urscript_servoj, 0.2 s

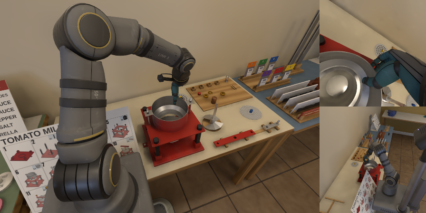R joints 15 31 -44 103 48 49 -63, 359 -307 963, -28 16 -95, 90 -30 -32, 27, tips 14 20 104, 16 62 105, 1 58 104. Torso joints 590. Base. Camera -119 -112 1409, 71 -18 -68, -30 -95 -6
servoj([0.2653, 0.5460, -0.7697, 1.8004, 0.8304, 0.8525, -1.1043])
rq_move(170)
set_thumb([0.014, 0.020, 0.104])
set_index([0.016, 0.062, 0.105])
set_middle([0.001, 0.058, 0.104])
set_torso([0.590])
set_base([0.000, 0.000, 0.0000])

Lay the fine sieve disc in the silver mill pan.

servoj([0.2225, 0.5124, -0.8235, 1.7775, 0.7892, 0.9055, -1.0591])
rq_move(164)
set_thumb([0.013, 0.019, 0.104])
set_index([0.017, 0.060, 0.105])
set_middle([0.003, 0.059, 0.105])
set_torso([0.591])
